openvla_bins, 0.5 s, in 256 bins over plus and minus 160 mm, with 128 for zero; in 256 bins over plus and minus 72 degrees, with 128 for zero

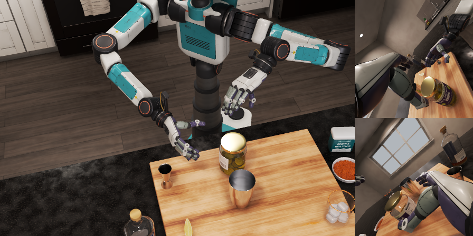R 77 69 1558, 98 21 -2, -17 74 -65, 93, tips 15 -18 118, 21 111 114, 4 113 118, -13 113 115, -28 109 93. L 199 -37 1503, -10 91 41, 81 -16 56, 93, tips 15 10 122, 22 -104 119, 4 -105 123, -13 -106 120, -28 -101 98. Camera 1380, -5 -67 -74

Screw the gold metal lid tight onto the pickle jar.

125 129 128 128 128 128 255 128 128 128 128 128 128 128 128 128 128 128 128 128 128 128 125 129 127 128 128 128 255 128 128 128 128 128 128 128 128 128 128 128 128 128 128 128
